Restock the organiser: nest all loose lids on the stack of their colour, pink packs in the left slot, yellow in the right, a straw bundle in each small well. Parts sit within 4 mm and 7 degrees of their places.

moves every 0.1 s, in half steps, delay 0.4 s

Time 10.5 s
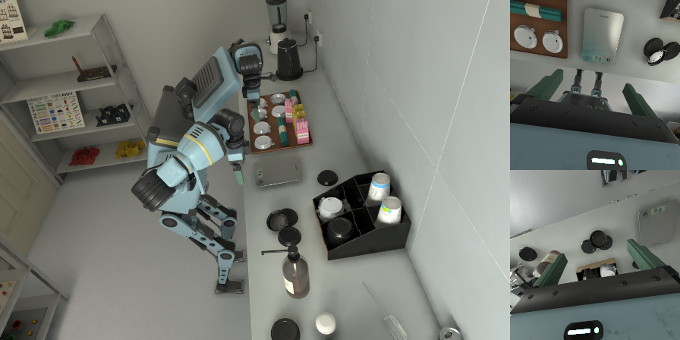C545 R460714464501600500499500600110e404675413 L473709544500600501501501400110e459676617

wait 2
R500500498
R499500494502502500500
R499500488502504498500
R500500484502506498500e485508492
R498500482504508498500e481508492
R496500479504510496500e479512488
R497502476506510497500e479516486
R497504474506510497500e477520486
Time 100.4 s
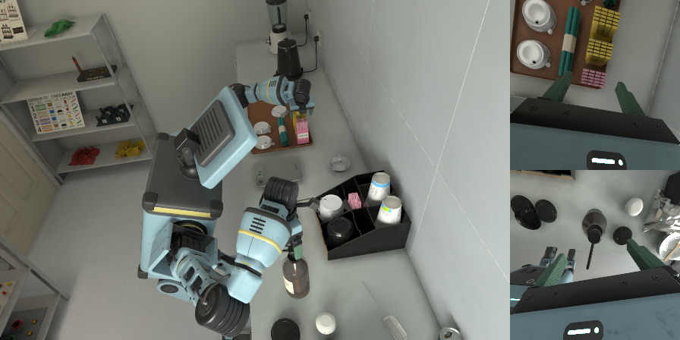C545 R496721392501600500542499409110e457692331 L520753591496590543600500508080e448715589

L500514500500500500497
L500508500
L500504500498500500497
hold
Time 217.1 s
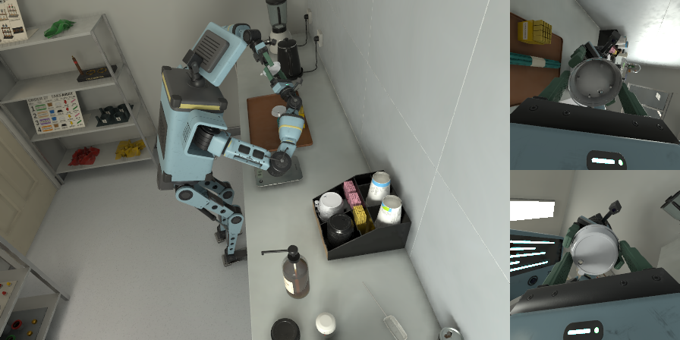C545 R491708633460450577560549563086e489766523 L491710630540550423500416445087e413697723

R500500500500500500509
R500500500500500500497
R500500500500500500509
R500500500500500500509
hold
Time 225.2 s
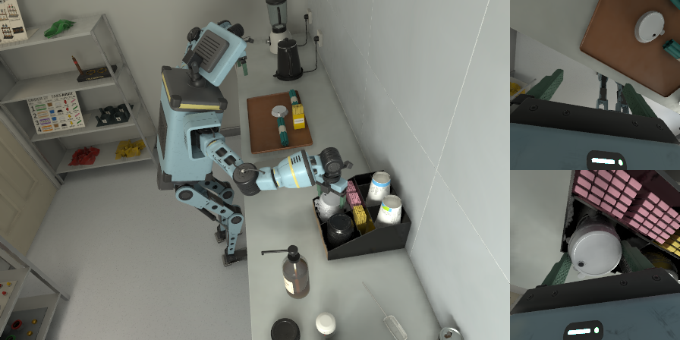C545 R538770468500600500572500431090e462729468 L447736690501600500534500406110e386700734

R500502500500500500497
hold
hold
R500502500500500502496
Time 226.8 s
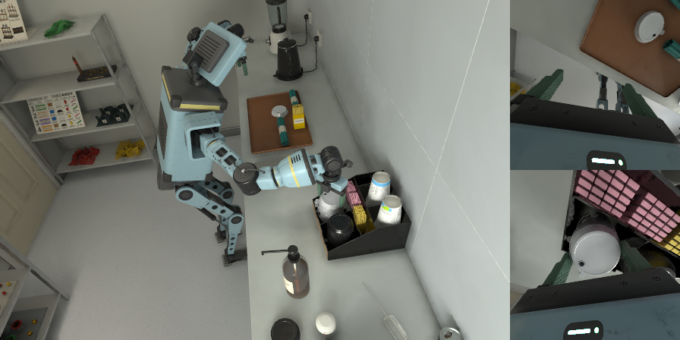C545 R538768468500600500572500431086e463729469 L447736690501600500534500406110e386700734

hold
R500502500
R500504502498500498500
R498506502496500498500
R498508500496500498500
R498510500496500496500
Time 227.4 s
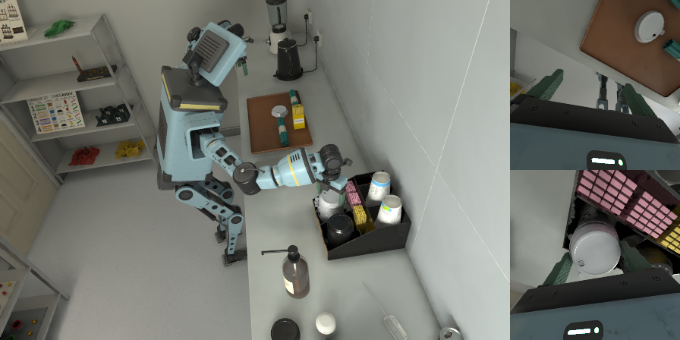C545 R538766468500600500572500431086e463728468 L447736690501600500534500406110e386700734

R498512500
R500510500
R500508500
R500506502
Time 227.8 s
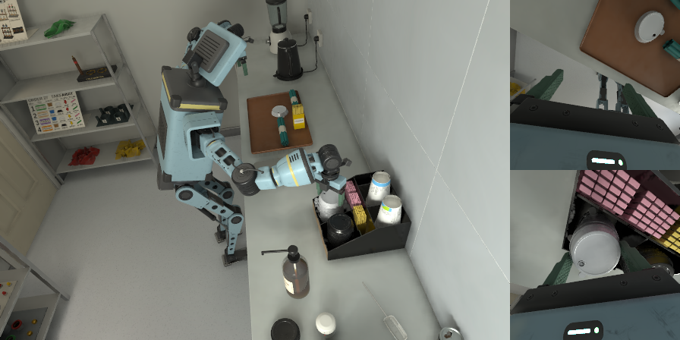C545 R537767468501600498572498431086e461728468 L447736690501600500534500406110e386700734

R500506500500500500510
R500506500500500500505
R500506500500500500505
hold
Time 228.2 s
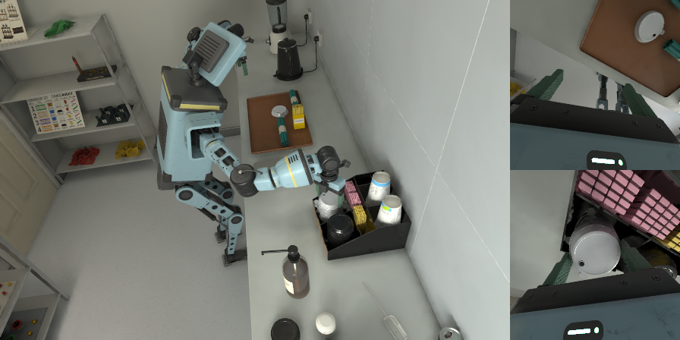C545 R537769468503600497572496431086e460729467 L447736690501600500534500406110e386700734

R500500500500500500506
hold
hold
hold
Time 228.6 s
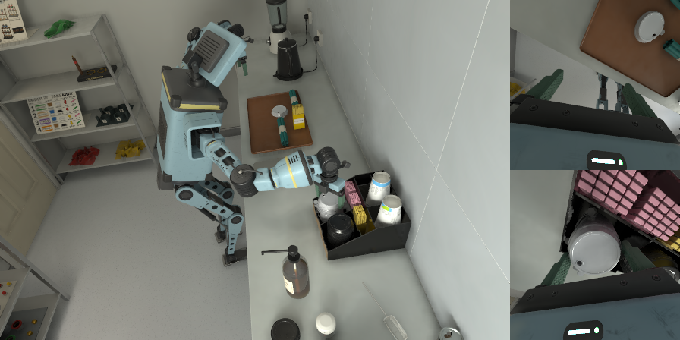C545 R537770468503600497572496431096e460729467 L447736690501600500534500406110e386700734

R500492502 L502500500500500502500
R500482504502500502500 L502500502
R497468512
R493458527504504504500e510490505
R486458553504510504500e506486503
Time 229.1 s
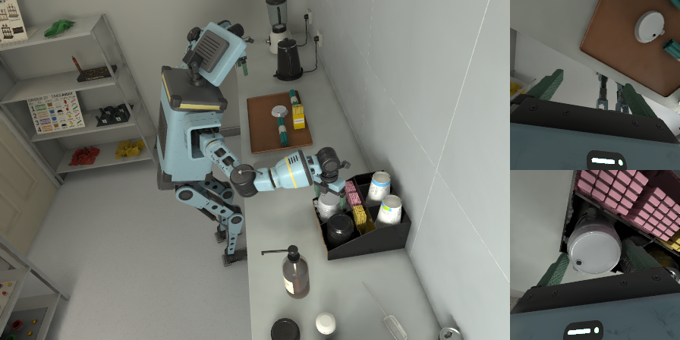C545 R537770468503600497572496431102e460729467 L447736690501600500534500406110e386700734

R482464577502512502500
R476476598500514502500
R472488614500518500500
R469496623502520500500
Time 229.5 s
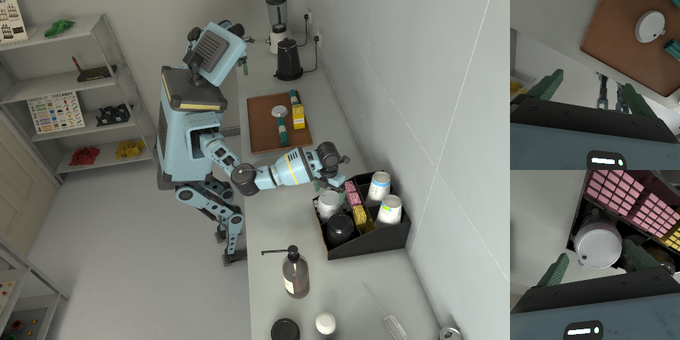C545 R536764471501600499571499430102e461728468 L448736691500600500534500406110e386700734

R469498623502520500500
R475498624500520502500
R481498625500520502500
R487500627502520500500
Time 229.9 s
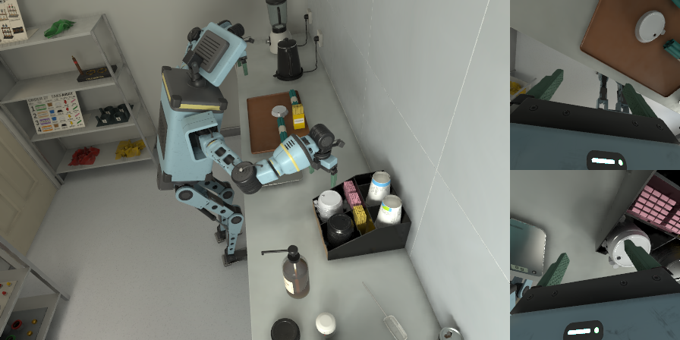C545 R532758491500600499563499423102e462727468 L448736691500600500534500406110e386700734

R491500626502520500503e555498552
R493498626500520500500e560494563
R493496624500520500500e561490573 L500500500
R489500626502518500500e554480574
